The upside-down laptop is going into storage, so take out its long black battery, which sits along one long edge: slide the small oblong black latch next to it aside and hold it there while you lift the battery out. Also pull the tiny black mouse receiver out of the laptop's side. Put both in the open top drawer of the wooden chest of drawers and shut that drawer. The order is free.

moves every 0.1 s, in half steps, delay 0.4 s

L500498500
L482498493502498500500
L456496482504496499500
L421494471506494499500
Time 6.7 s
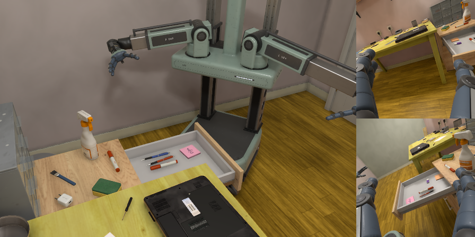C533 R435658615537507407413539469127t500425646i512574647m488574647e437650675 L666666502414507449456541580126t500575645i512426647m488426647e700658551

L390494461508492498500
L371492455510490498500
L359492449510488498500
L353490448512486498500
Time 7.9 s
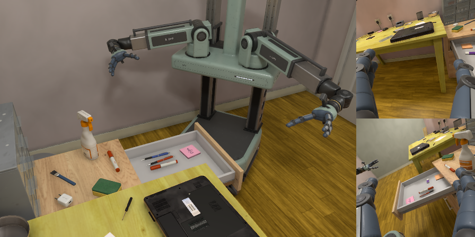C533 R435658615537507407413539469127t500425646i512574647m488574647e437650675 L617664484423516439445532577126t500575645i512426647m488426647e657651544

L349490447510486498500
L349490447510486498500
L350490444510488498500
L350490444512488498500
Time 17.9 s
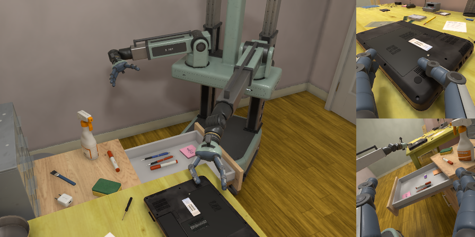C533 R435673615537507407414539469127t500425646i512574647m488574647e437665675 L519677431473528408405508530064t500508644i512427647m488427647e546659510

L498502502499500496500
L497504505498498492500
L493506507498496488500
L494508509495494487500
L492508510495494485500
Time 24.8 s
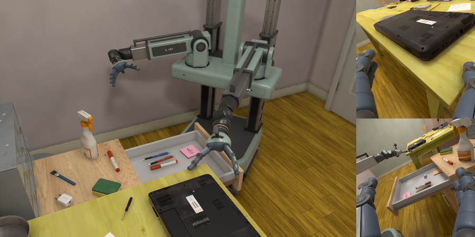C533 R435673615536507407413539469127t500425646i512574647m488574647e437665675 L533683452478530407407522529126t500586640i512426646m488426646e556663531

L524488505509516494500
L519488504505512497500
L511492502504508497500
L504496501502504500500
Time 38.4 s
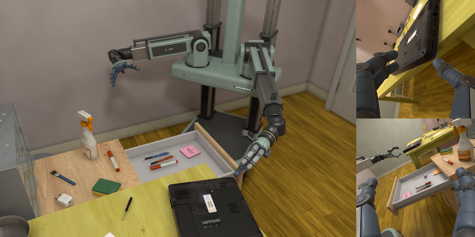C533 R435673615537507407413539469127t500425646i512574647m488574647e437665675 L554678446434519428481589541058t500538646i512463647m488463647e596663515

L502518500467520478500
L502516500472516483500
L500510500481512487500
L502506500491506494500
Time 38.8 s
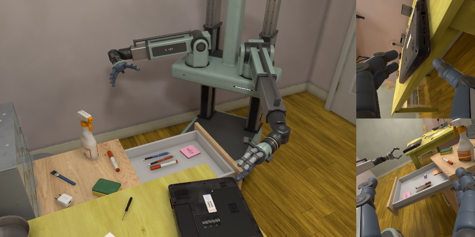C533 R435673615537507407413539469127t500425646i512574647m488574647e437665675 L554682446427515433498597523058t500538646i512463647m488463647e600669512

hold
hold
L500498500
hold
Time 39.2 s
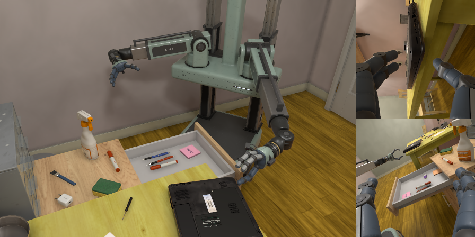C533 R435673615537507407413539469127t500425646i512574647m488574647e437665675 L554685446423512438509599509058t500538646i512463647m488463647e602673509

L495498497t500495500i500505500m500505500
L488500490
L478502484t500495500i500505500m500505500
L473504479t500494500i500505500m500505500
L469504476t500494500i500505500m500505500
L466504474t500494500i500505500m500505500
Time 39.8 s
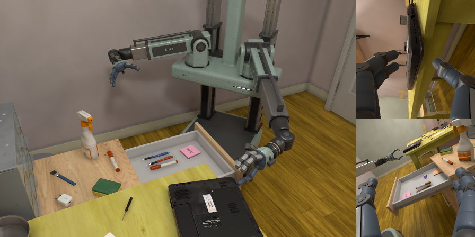C533 R435673615537507407413539469127t500425646i512574647m488574647e437665675 L554685445423512438509599508054t500536646i512465647m488465647e603673508

L466504474t500494500i500505500m500506500
L471504475t500494500i500505500m500506500
L476502480t500494500i500505500m500506500
L483500487t500494500i500505500m500506500
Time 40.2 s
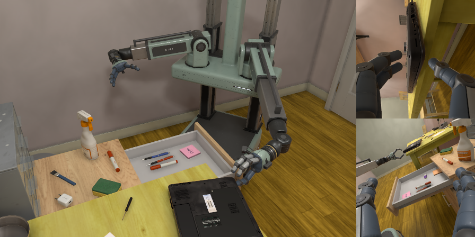C533 R435673615537507407413539469127t500425646i512574647m488574647e437665675 L550685442423512438509599508042t500530646i512470647m488470647e599674505

Lt500499500i500505500m500506500
Li500502500m500501500
Lt500483494i500511497m500512496
L498500498t500468485i500521492m500522491
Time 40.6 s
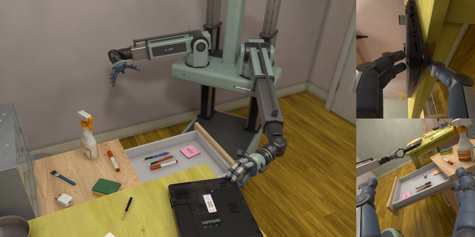C533 R435673615537507407413539469127t500425646i512574647m488574647e437665675 L546686439423512438509599508031t500524646i512475647m488476647e595675501

Lt500459475i500530486m500531485
hold
Lt500461476i500530486m500531485
Lm500531486
Lt500461477
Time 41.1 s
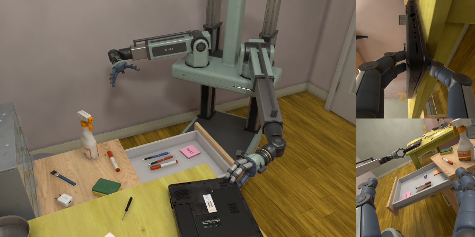C533 R435673615537507407413539469127t500425646i512574647m488574647e437665675 L545686438423512438509599508026t500522646i512479647m488479647e594675500

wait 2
L497498507
L497498515502502500500
L493498526502504500500
L493498534502506498500
L492498540500506498500
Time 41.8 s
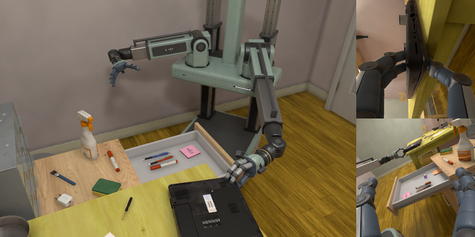C533 R435673615537507407413539469127t500425646i512574647m488574647e437665675 L544686438423512438509599508024t500521645i512479646m488479646e594675500

L492498540500506498500
L490498543500506500500
L489498545502508500500
L486498550502508500500
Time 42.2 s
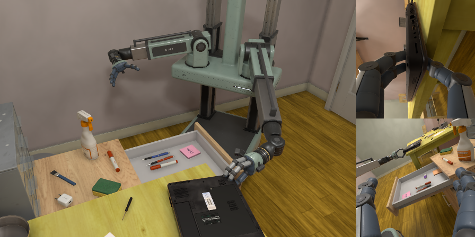C533 R435673615537507407414539469127t500425646i512574647m488574647e437665675 L543686441422512439509599508024t500521645i512479646m488479646e594675502

L482498553500510498500
L479498557500510498500
L477498560500510498500
L477498560502510498500
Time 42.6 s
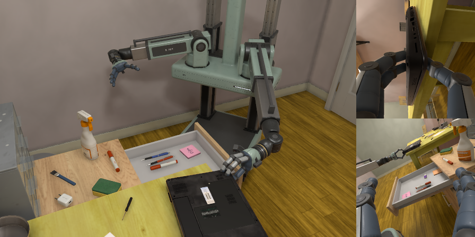C533 R435673615537507407414539469127t500425646i512574647m488574647e437665675 L542686448420512441509599507024t500521645i512479646m488479646e593675507

L475498560502510498500
L477498560500512498500
L477498560500512498500
L480498555
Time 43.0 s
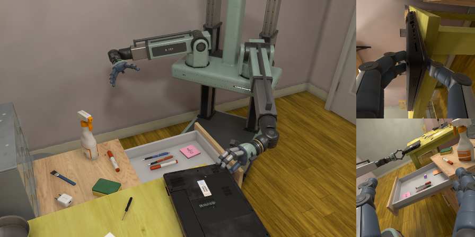C533 R435673615537507407414539469127t500425646i512574647m488574647e437665675 L539686456418512444509599507024t500521645i512479646m488479646e592675514

L481498547502510498500
L486498531
L492498520
hold
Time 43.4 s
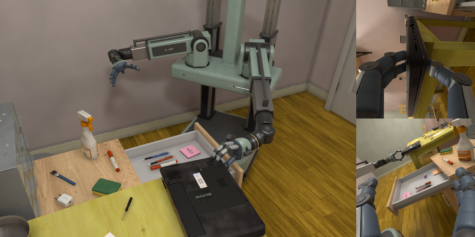C533 R435673615537507407413539469127t500425646i512574647m488574647e437665675 L536686465416512448510599506024t500521645i512479646m488480645e591675521

hold
hold
hold
R508500480498500509500t500511500i500488500m500488500 L495498507500504498500m500529488
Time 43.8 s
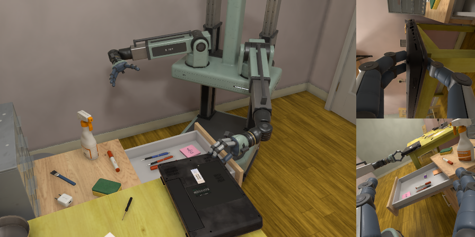C533 R435673615537507407413539469127t500425646i512574647m488574647e437665675 L534686470414512450510599506024t500521645i512479646m488480645e590674525

R518502458493502518500t500512500 L490500512500506498500
R527504431491502528500t500511500i500489500m500489500 L485500519500510498500
R534506414489502537500t500508499i500490499m500490499 L480498524502512498500
R538508403486502542500t500506500i500489500m500489500 L477498529502514498500
R540508396485502546500t500506500i500489500m500489500 L476500533502514498500
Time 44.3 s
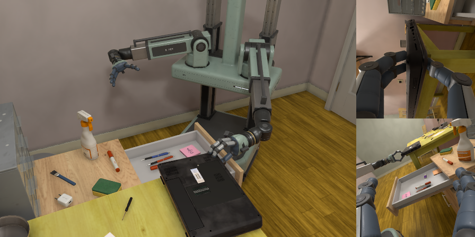C533 R435673615536507407413538469127t500427646i512571647m488571647e437665674 L534686470414512450510599506024t500521645i512479646m488480645e590674525

R542508394485504546500t500506500i500489500m500489500 L477500537500514498500
R543508391485504548500t500507500i500489500m500489500 L478500541500516498500
R543508391485504548500t500508500i500489500m500489500 L478500545500518498500
R543508391485504548500t500508500i500495500m500495500 L480500545501518496500
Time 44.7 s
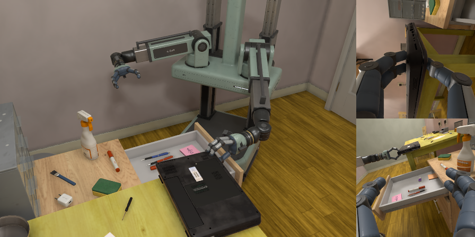C533 R440674602534508406407520468099t500441646i512556647m488556647e443665665 L531686473412511453510599506024t500521645i512479646m488480645e589675526

R543508391485504548500t500509500i500495500m500495500 L480500545501518496500
R543508391487502547500t500509500i500496500m500496500 L480500543501516496500
R541508390487502547500t500509500 L482500540501516496500
R541508390489502547500t500508499i500491499m500491499 L484500534499514496500
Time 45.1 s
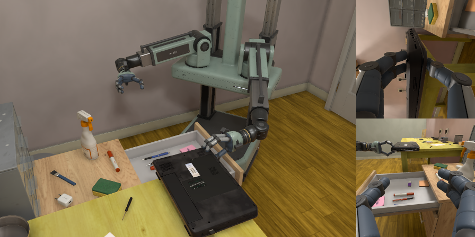C533 R446676584531509405405492469078t500448646i512543647m488543647e451666652 L528686479410511459510599505024t500521645i512479646m488480645e587675528

R543508389489504547500t500503500i500499500m500499500 L490500522i500530485m500528490
R543508391489504547500t500511498i500492499m500492499 L495500513
R543508391489504549500t500499500i500503500m500503500
R543508391489502549500t500499500
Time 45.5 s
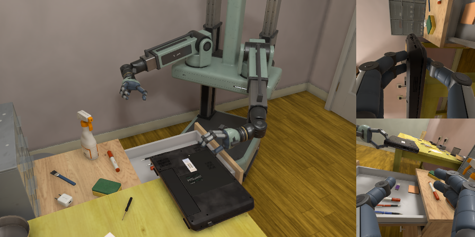C533 R453677566527509404411465472063t500458646i512538647m488538647e458668638 L525686485407511465510599505024t500521646i512480646m488480644e586675531

R543508389489502549500
R543508389489502549500
R543508389491502549500t500499500
R543510389491502549500
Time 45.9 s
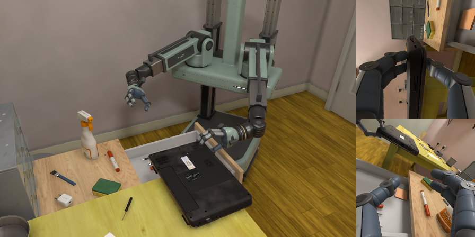C533 R460679548523509403423441476049t500467645i512533646m488533646e464669624 L524686488406511468510599504024t500521646i512480646m488480644e586675532

R543508389493502548500
R543508389493502548500
R543508389493502548500 Lt500460476m500527491
R543508389493502548500
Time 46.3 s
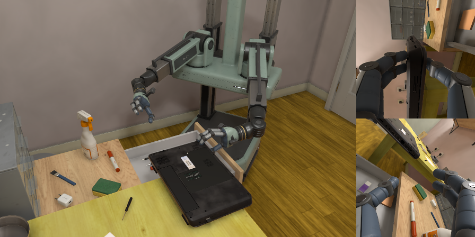C533 R467681530519510402443420481057t500463645i512537646m488537646e470670609 L524686488406511468510599504024t500521646i512480646m488480644e586675532

R542508392493504548500
R540508396493502546500
R537506409494502540500
R530504425495502534500
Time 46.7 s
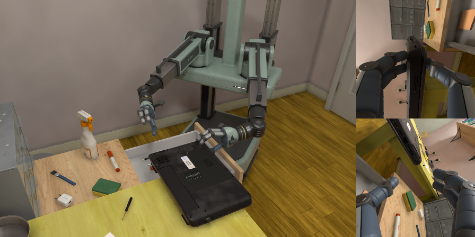C533 R474682511516511402466407485058t500462645i512537646m488537646e477671592 L524686488406511468510599504024t500521646i512480646m488480644e586675532

R519502451
R509500476
R502500491501500504500
R500498498500500502500
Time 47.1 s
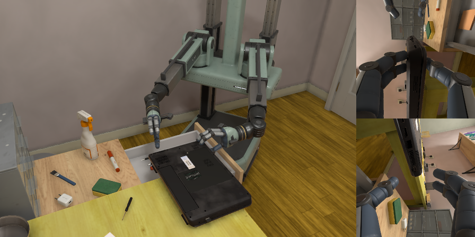C533 R480684494512510401491401488058t500462645i512537646m488537646e483673577 L524686488406511468510599504024t500521646i512480646m488480644e586675532

R500498500
hold
hold
R499502476t500505500i500495500m500495500
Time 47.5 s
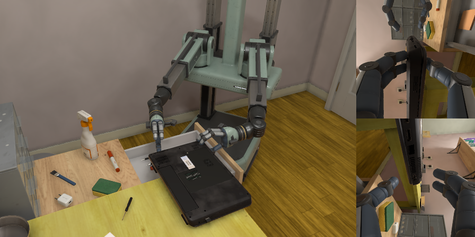C533 R483684488510510401501401490058t500462645i512537646m488537646e486674571 L524686488406511468510599504024t500521646i512480646m488480644e586675532

R498504451500498500500 Lt500460475i500531484m500526492
R500506427t500505500i500495500m500495500
R499506414500498500500t500505500i500495500m500495500
R502506418500498500500t500505500i500495500m500495500
R504506428t500505500i500495500m500495500
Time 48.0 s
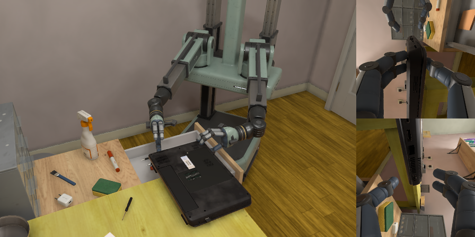C533 R483684487510510401501401490057t500463645i512536646m488536646e486674570 L524686488406511468510599504024t500521646i512480646m488480644e586675532

R503504444t500505500i500495500m500495500
R504502460t500505500i500495500m500495500
R504500477t500505500i500495500m500495500
R502500489t500505500i500495500m500495500
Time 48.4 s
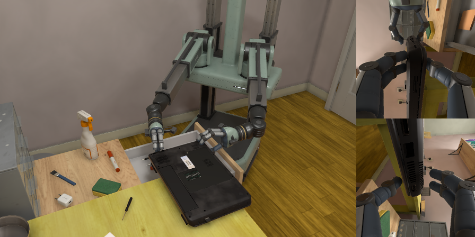C533 R483686476511510401501401490046t500468645i512531647m488531647e485675558 L524686488406511468510599504024t500521645i512480646m488480645e586675532

Rt500505500i500495500m500495500
Rt500505500i500501500m500501500
Rt500507497i500494498m500494498
Rt500522491i500482494m500482494
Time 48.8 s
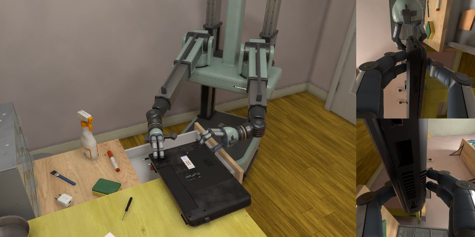C533 R484687467511510401501401490033t500475645i512525646m488525646e485676550 L524686488406511468510599504024t500521645i512480646m488480645e586675532

Rt500533481i500470487m500470487
Rt500536479i500468486m500468486
Rt500536478i500468486m500468486
hold
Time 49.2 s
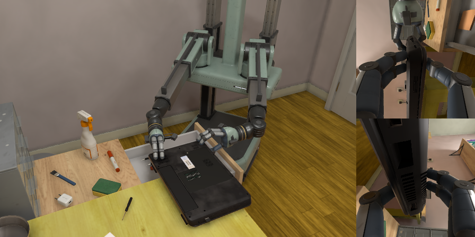C533 R484687466511510401501401490027t500479645i512523646m488523646e485676550 L524686488406511468510599504024t500521645i512480646m488480645e586675532

hold
hold
R498498502
Lm500525493
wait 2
R504498509500498500500 L508498498
R509498516500496500500 L520498496
R520498527502492500500 L535498491501502496500
R527498535502490500500 L546498485
R535498542502488500500 L555498479501500496500
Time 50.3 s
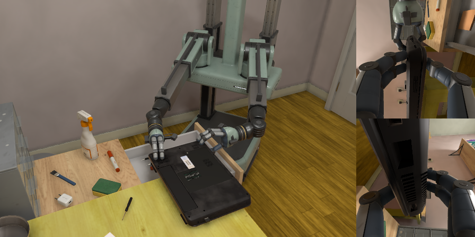C533 R484687466512510401501400490025t500480644i512522646m488522646e485676550 L524686488406511468510599504024t500521645i512480646m488480645e586675532

R542498545500486500500 L560498474500498498500
R548498545500484500500 L563500469
R552498545502482502500 L562500463502496498500
R555498542502482502500 L561498459501496496500m500527490
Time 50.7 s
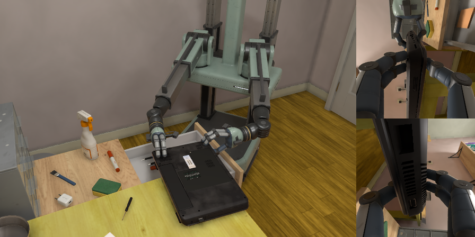C533 R486687470515510402501400490025t500480644i512522646m488522646e485676553 L529686487406511469510599504024t500521645i512480646m488480646e590675531

R558498537502482502500 L558498456501494496500
R562498534502482500500 L554498452502492498500
R561498531502484500500 L549498449500490498500
R560498527500484500500 L543498451500488498500i500530487m500529488
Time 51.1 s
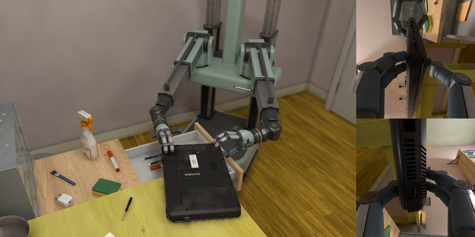C533 R493687477522510403502400491025t500480645i512522647m488521645e488676559 L540686483406511469510599504024t500521645i512480644m488479647e598675527

R555498522500486502500t500536479i500469485m500470488 L535498452500488498500
R548498517502486502500 L527498460502488498500
R539498513 L520498465
R528498509 L510498478
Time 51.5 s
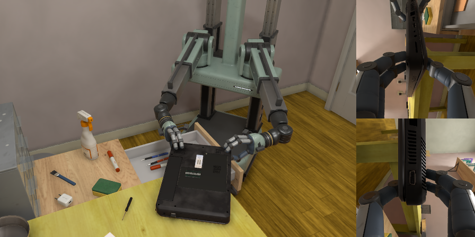C533 R502687481529510405502400491025t500480645i512522647m488521645e492676563 L549686476407511466511599504024t500521645i512480644m488479648e605675522

hold
hold
L497498495500496498500
Li500530488m500530486
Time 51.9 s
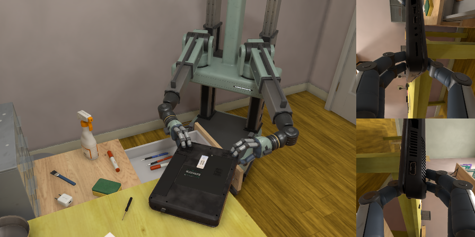C533 R509687483534510406503400491025t500480645i512522647m488521645e495676564 L554686470408512462511599505024t500520645i512479644m488478648e609675518

hold
R509498504500494500500 L496498493
R517498505 L502498487500494498500
R527498505500492502500 L505498476502492498500
R538498505502490502500 L510498467502490500500i500529489
R547498503502490502500 L512498459502486500500
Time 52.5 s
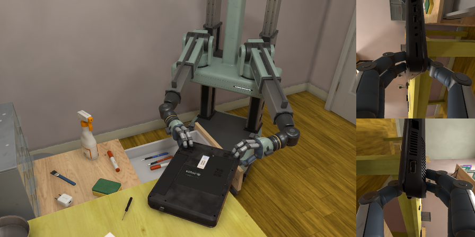C533 R510687484534510406503400491025t500480645i512522647m488521645e496676564 L554686469408512462511599505024t500520645i512479644m488479648e610675517

R555498501502488500500 L514498450500484498500
R561498498 L514498446500482498500
R564498495502488500500 L511498443500480498500
R566498493 L509498441502480498500
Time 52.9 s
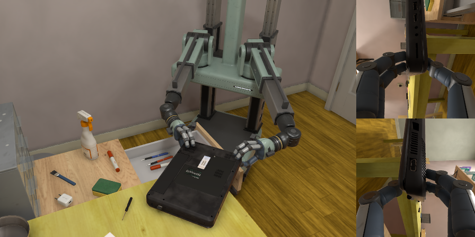C533 R513687484536509407504400491025t500480645i512522647m488521645e497676564 L556686467409512460511599505024t500520645i512479644m488478648e611675516

R567498491500488502500 L504498438502478498500
R569498486 L499498433502476498500i500528491
R571498480500488502500 L492498428504474497500
R575498475502488500500i500468484m500471488 L487498423504472497500
